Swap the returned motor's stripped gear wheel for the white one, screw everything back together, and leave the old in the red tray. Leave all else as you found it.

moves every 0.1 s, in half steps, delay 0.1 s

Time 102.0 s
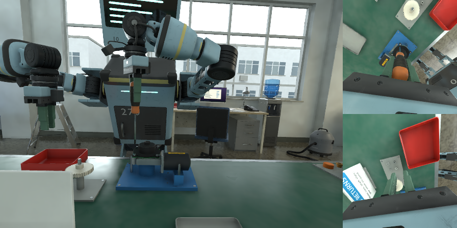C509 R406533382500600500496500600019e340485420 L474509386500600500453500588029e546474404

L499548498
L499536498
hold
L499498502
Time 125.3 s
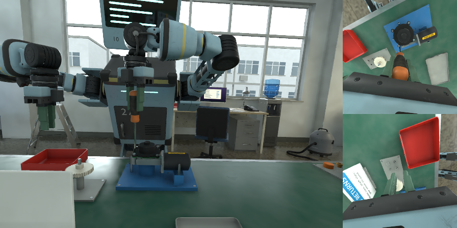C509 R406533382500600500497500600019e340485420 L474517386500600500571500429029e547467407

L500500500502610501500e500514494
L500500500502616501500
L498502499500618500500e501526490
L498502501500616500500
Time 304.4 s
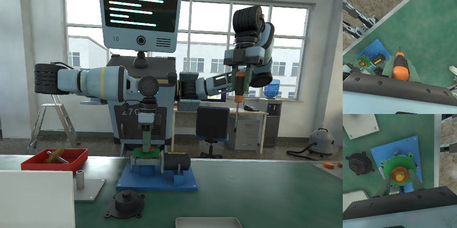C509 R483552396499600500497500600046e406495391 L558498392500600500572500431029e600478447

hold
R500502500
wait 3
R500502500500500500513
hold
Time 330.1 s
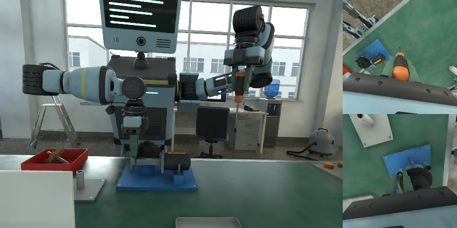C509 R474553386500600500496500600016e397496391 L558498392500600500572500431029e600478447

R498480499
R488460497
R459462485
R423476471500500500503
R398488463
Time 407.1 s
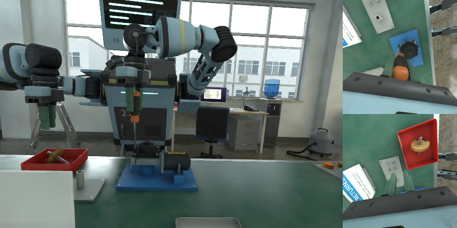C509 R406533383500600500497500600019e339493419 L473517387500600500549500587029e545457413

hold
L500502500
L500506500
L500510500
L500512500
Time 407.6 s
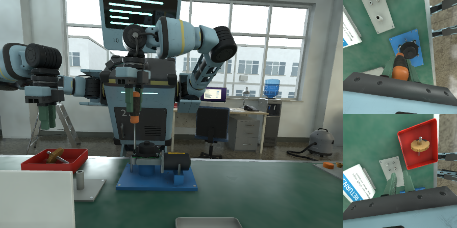C509 R405533383500600500497500600019e339493419 L473518387500600500549500587029e545457412

L500500500
hold
hold
hold
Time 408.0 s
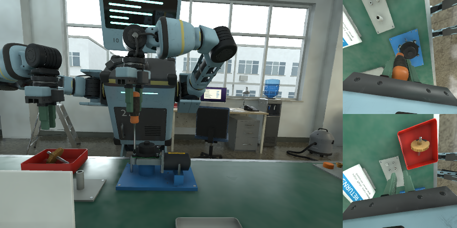C509 R405533383500600500497500600019e339493419 L473518387500600500549500587029e545457412

hold
hold
L500498500
L500496500
L501496504
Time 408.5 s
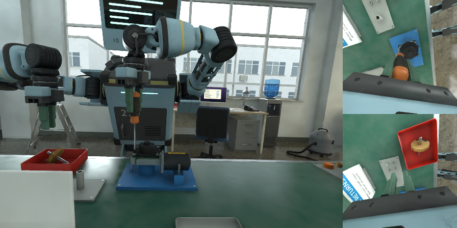C509 R405533383500600500497500600019e339493419 L473518387500600500549500587029e545457412

L502496507
L501498504
hold
hold
L500502500
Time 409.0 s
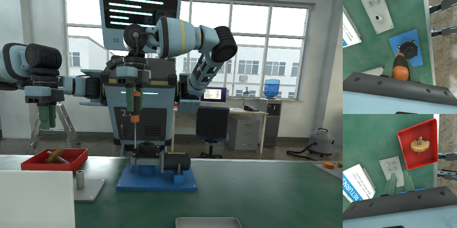C509 R405533383500600500497500600019e339493419 L473517388500600500549500587029e546457413

L500506500
L500510500
L500512500
L500500500
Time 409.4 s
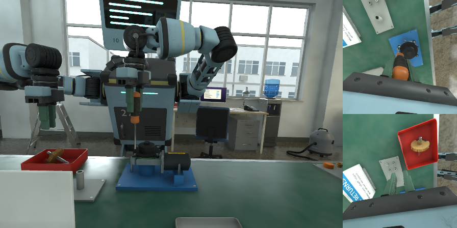C509 R406533384500600500497500600019e339493419 L473518388500600500549500587029e546457412

hold
hold
hold
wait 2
L500498500
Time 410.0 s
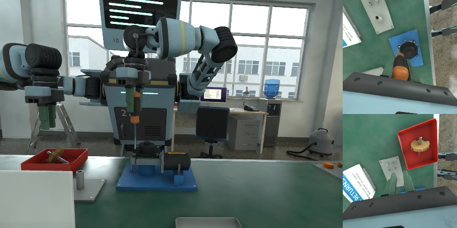C509 R405533383500600500497500600019e339493419 L473518388500600500549500587029e546457412

L500494500
L496494499
L494498498
L494500498
hold
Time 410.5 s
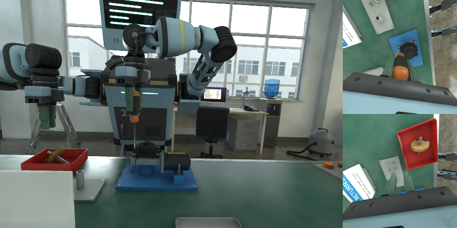C509 R406533383500600500497500600019e339493419 L472517387500600500549500587029e545457412

hold
hold
L500502500
L500506500
L502510501
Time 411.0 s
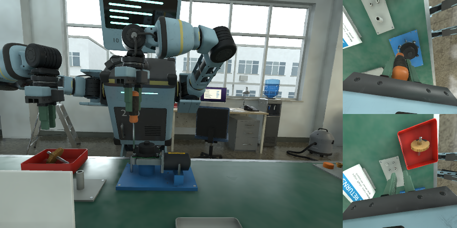C509 R405533383500600500497500600019e339493419 L472517387500600500549500587029e545457412

L502512501
L500512500
L500500500500500500500
hold
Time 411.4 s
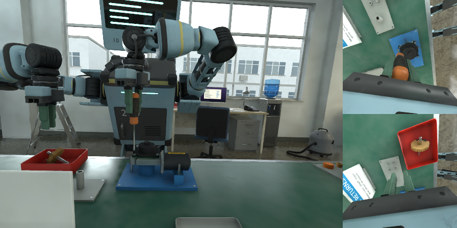C509 R406533384500600500497500600019e339493419 L472519387500600499549501587029e545458412

hold
hold
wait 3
L498502499
hold
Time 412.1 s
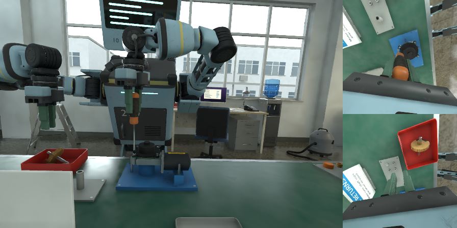C509 R405533383500600500497500600019e339493419 L472519387500600500549500587029e545458412

hold
L500502500
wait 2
L502502501502548501500
L506502502502598501500e512528487
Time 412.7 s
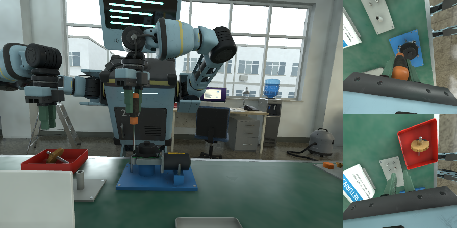C509 R405533384500600500497500600019e339493419 L472519387500600500561500579029e545459411

L508502502502616501500
L508502502501618498500
L506502502501618498500e506530485
L508502500502620499500
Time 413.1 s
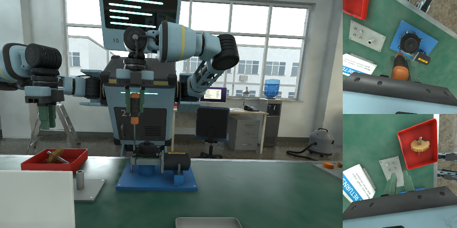C509 R405533383500600500497500600019e339493419 L473518388500600499599501515029e548464409

L509502498502618499500e505526489
L507502498501618498500e503524490
L505502497501618496500
L505502495501618496500
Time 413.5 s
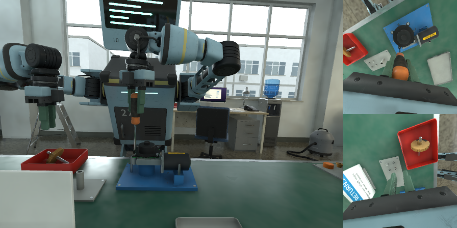C509 R405533384500600500497500600019e339493419 L474518387499600499566500425029e549472405

L505502495501618496500e494522490
L505502495501618498500
L503502495501618498500e492518492
L502502494501616496500
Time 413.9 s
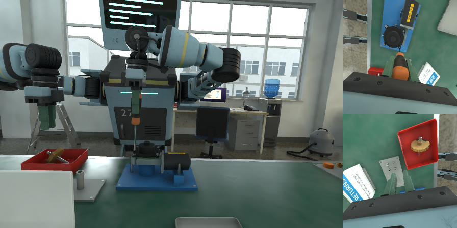C509 R405533383500600500497500600019e339493419 L475518386498600500483500401029e549478404

L499502496499616496500
L499502496501618496500e491516494
L499502496501618498500
L499502498501618498500
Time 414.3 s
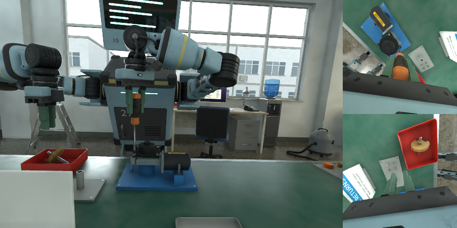C509 R405533384500600500497500600019e339493419 L474518385499600500413499450029e547482402

L496502499501618498500e487516493
L496502499501618498500
L498502501501618498500e491512496
L498502501501608498500
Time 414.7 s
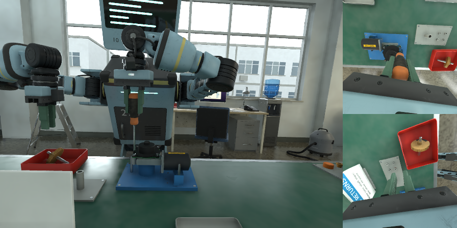C509 R405534383500600500497500600019e339493419 L473518385499600500407499536029e545486400

L499502502501568498500
L502502501501526498500
L502502501
hold
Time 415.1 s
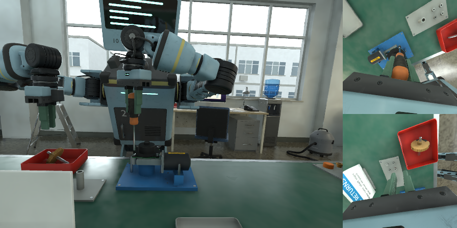C509 R405533383500600500497500600019e339493419 L472518385499600500422499563029e545487400

hold
L507494498499464498500e507476506
L514488495499426498500
L515488498499402498500e510470509
L510498503501390498500e510476509
